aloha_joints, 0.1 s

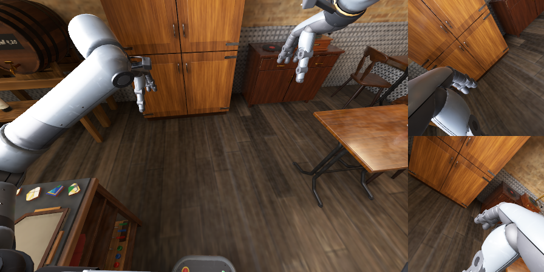R joints 70 78 -31 97 -101 92 -147, 557 -234 1347, 0 0 -100, 100 0 0, 96, tips 17 -13 122, 29 106 124, 6 107 125, -18 107 121. L joints 45 60 -24 124 54 -97 53, 568 203 1238, 0 0 -100, -100 0 0, 96, tips 17 13 122, 29 -106 123, 6 -107 125, -18 -107 121. Torso joints 772. Base. Head 1 47. Camera 126 0 1527, 68 2 -73, 2 -100 0
[0.789, 1.044, -0.411, 2.157, 0.944, -1.690, 0.919, 1.00, 0.017, 0.013, 0.122, 0.029, -0.106, 0.123, 0.006, -0.107, 0.125, -0.018, -0.107, 0.121, 1.226, 1.359, -0.543, 1.697, -1.768, 1.603, -2.567, 1.00, 0.017, -0.013, 0.122, 0.029, 0.106, 0.124, 0.006, 0.107, 0.125, -0.018, 0.107, 0.121, 0.772, 0.000, 0.000, 0.000, 0.022, 0.827]

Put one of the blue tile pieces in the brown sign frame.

[0.786, 1.045, -0.409, 2.153, 0.946, -1.686, 0.915, 1.00, 0.017, 0.013, 0.122, 0.029, -0.106, 0.123, 0.006, -0.107, 0.125, -0.018, -0.107, 0.121, 1.233, 1.349, -0.549, 1.691, -1.774, 1.607, -2.566, 1.00, 0.017, -0.013, 0.122, 0.029, 0.106, 0.124, 0.006, 0.107, 0.125, -0.018, 0.107, 0.121, 0.772, 0.033, 0.001, 0.068, 0.022, 0.827]
